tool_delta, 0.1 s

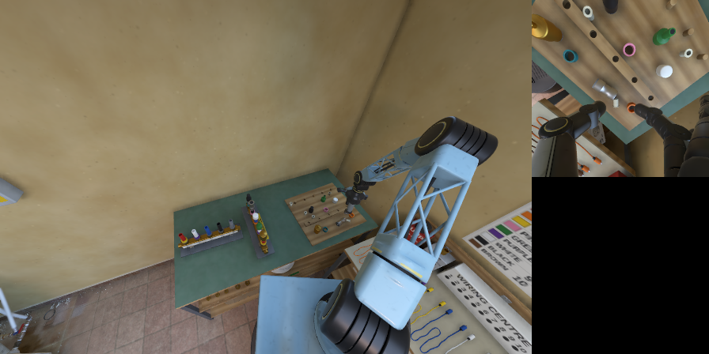R 517 954 630, 1 100 3, 39 -3 92, 47, tips 0 -37 176, 30 124 157, 0 34 178, -30 125 157. Base. Head 3 47. Camera 1104, 0 73 68, 100 0 0

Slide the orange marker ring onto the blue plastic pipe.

R455530533499499505501t500499500i500500500m500500500r500500500 B500500500
